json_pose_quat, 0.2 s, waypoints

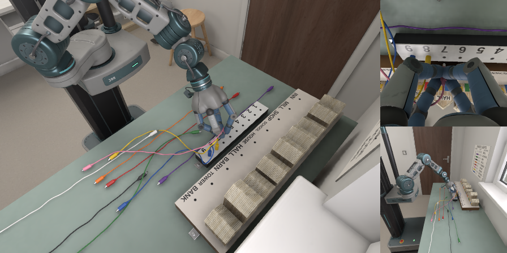R 614 82 820, 54 -7 -84, 65 67 36, 7, tips 0 -10 152, 8 0 151, 0 16 155, -16 0 156. Camera 841 -270 1404, -43 41 -80, 74 68 -5
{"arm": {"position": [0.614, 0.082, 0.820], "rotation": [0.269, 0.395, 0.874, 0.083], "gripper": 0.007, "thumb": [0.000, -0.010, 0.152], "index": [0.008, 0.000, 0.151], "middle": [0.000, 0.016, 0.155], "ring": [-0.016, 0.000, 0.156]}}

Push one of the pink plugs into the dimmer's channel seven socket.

{"arm": {"position": [0.621, 0.082, 0.815], "rotation": [0.269, 0.396, 0.874, 0.084], "gripper": 0.000, "thumb": [0.000, 0.001, 0.146], "index": [-0.011, 0.000, 0.138], "middle": [0.000, -0.012, 0.137], "ring": [0.013, 0.000, 0.137]}}
